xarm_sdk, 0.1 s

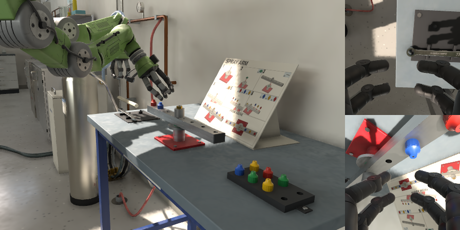R 588 31 151, 46 -45 -77, 71 71 0, 34, tips 18 -24 146, 18 26 146, -18 20 145, -18 -20 145. L 561 442 158, -1 -1 -100, 2 -100 1, 35, tips 19 25 130, 18 -25 131, -18 -25 130, -18 25 130. Base. Camera 87 -923 328, 47 85 -23, 88 -48 1
right.set_servo_cartesian([587.9, 31.2, 151.4, 179.8, 40.0, 134.8])
right.set_gripper_position(226)
right.move_thumb(18.0, -23.9, 146.1)
right.move_index(18.4, 25.6, 146.3)
right.move_middle(-18.4, 19.8, 144.8)
right.move_ring(-18.4, -19.8, 145.0)
left.set_servo_cartesian([561.4, 441.9, 158.1, 179.6, 0.4, 0.9])
left.set_gripper_position(233)
left.move_thumb(19.0, 25.4, 130.3)
left.move_index(18.4, -25.2, 130.8)
left.move_middle(-18.4, -24.6, 130.4)
left.move_ring(-18.4, 25.0, 130.5)
base.move(0.0, 0.0, 0.0)

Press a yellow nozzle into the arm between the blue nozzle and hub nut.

right.set_servo_cartesian([588.3, -27.8, 160.6, 180.1, 40.1, 134.8])
right.set_gripper_position(234)
right.move_thumb(18.0, -25.1, 146.5)
right.move_index(18.4, 25.7, 146.2)
right.move_middle(-18.4, 24.0, 146.4)
right.move_ring(-18.4, -24.0, 146.7)
left.set_servo_cartesian([561.4, 441.2, 158.3, 179.6, 0.4, 0.9])
left.set_gripper_position(231)
left.move_thumb(18.9, 25.9, 131.2)
left.move_index(18.4, -25.6, 130.6)
left.move_middle(-18.4, -24.5, 130.3)
left.move_ring(-18.4, 24.5, 130.4)
base.move(0.2, 0.1, 0.0)
